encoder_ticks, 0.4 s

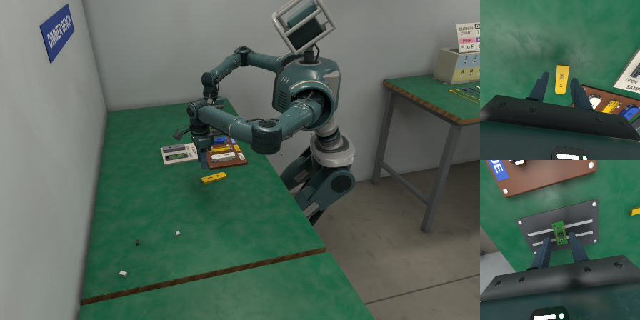R joints 95 41 -99 106 -89 83 -41, 443 -160 851, 1 -1 -100, 96 28 1, 35. L joints 96 62 -94 109 -86 90 67, 433 290 892, 1 -1 -100, 35 -94 1, 43. Torso joints 302. Base. Camera 248 1426 1560, 4 -86 -50, -100 -3 -2
3124,2519,920,3259,1035,2995,1577,35,3145,2758,983,3286,1064,3077,2810,43,302,0,0,2048

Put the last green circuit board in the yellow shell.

3129,2520,923,3259,1040,3000,1577,35,3175,2848,951,3142,1063,3090,2597,43,298,0,0,2048
